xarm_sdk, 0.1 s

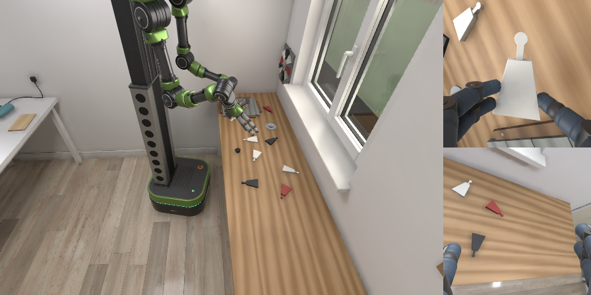R 548 -397 387, 66 -25 -71, 27 -81 53, 126, tips 0 -75 146, 12 74 147, -12 74 147. L 433 147 88, 44 -22 -87, -81 33 -49, 42, tips 0 30 145, 12 -26 146, -12 -31 147. Base. Camera 546 -1305 1092, -10 73 -67, 99 15 1
right.set_servo_cartesian([547.5, -396.6, 387.4, 143.3, -27.9, 37.5])
right.set_gripper_position(850)
right.move_thumb(0.0, -74.9, 145.6)
right.move_index(11.5, 73.7, 146.7)
right.move_middle(-11.5, 73.7, 146.7)
left.set_servo_cartesian([432.7, 146.8, 88.1, -150.6, -1.7, -113.4])
left.set_gripper_position(280)
left.move_thumb(0.0, 30.0, 145.1)
left.move_index(11.5, -26.3, 146.3)
left.move_middle(-11.5, -31.1, 146.6)
base.move(0.0, 0.0, 0.0)

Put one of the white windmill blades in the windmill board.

right.set_servo_cartesian([547.7, -396.5, 387.3, 143.3, -27.9, 37.5])
right.move_index(11.5, 73.6, 146.8)
right.move_middle(-11.5, 73.6, 146.8)
left.set_servo_cartesian([456.7, 210.6, 89.7, -143.5, 17.9, -138.7])
left.set_gripper_position(182)
left.move_thumb(0.0, 22.6, 143.5)
left.move_index(11.5, -18.9, 144.5)
left.move_middle(-11.5, -23.7, 145.4)
base.move(-0.1, -0.2, 0.0)
